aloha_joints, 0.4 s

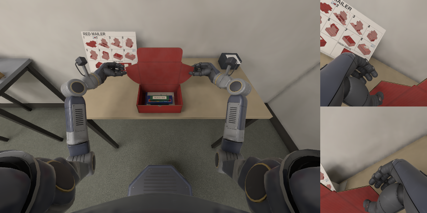R joints 32 27 -19 99 51 -60 44, 600 -172 941, 38 86 -34, 91 -40 0, 31, tips 15 23 125, 21 69 126, 4 70 125, -12 71 122, -27 73 109. L joints 44 30 -32 100 56 -59 46, 591 191 948, 38 -86 -34, -91 -41 0, 32, tips 15 -25 123, 21 -72 125, 4 -72 125, -12 -71 122, -28 -72 109. Torso joints 469. Base. Head 0 55. Camera 105 0 1319, 57 0 -82, 0 -100 0
[0.775, 0.516, -0.557, 1.750, 0.970, -1.028, 0.811, 0.34, 0.015, -0.025, 0.123, 0.021, -0.072, 0.125, 0.004, -0.072, 0.125, -0.012, -0.071, 0.122, -0.028, -0.072, 0.109, 0.552, 0.473, -0.338, 1.727, 0.888, -1.053, 0.765, 0.33, 0.015, 0.023, 0.125, 0.021, 0.069, 0.126, 0.004, 0.070, 0.125, -0.012, 0.071, 0.122, -0.027, 0.073, 0.109, 0.469, 0.000, 0.000, 0.000, -0.002, 0.961]

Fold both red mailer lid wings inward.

[0.722, 0.506, -0.573, 1.735, 0.916, -0.975, 0.843, 0.27, 0.015, -0.026, 0.124, 0.021, -0.069, 0.125, 0.004, -0.069, 0.125, -0.012, -0.070, 0.122, -0.028, -0.072, 0.109, 0.540, 0.470, -0.342, 1.725, 0.874, -1.039, 0.774, 0.31, 0.015, 0.024, 0.125, 0.021, 0.070, 0.126, 0.004, 0.069, 0.125, -0.012, 0.070, 0.122, -0.027, 0.073, 0.109, 0.469, 0.000, 0.000, 0.000, -0.002, 0.961]
